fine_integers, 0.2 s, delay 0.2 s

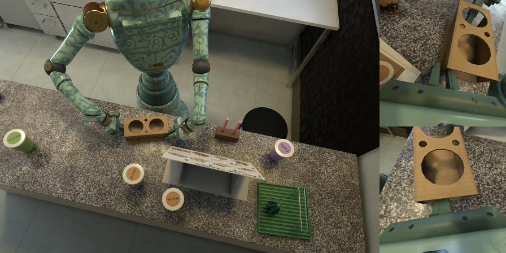R 440 -243 879, 25 62 -75, 97 -14 21, 0. L 533 -52 887, -12 -72 -69, -99 14 2, 14. Base. Camera 1026 -148 2052, -40 17 -90, 30 95 5
43984,-24252,87916,-19551,-18394,-9301,0,53308,-5151,88719,16032,-18259,6693,1447,0,0,0

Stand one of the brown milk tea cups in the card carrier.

42752,-27671,91395,-19456,-18789,-9287,28,53723,-1842,91870,15722,-19214,6527,1447,0,-21,1
